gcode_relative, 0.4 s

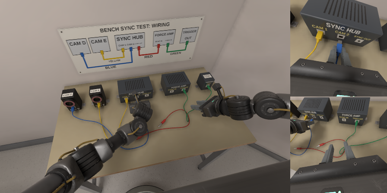R 472 -346 157, 64 30 -71, 42 -91 0, 33. L 625 -75 41, 75 0 -66, 0 -100 0, 15. Base. Camera 124 -16 725, 62 -13 -78, -20 -98 0

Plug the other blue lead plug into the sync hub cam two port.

T2 G91 G1 X6.0 Y0.1 Z0.4 A0.0 B0.0 C0.0 S0.0
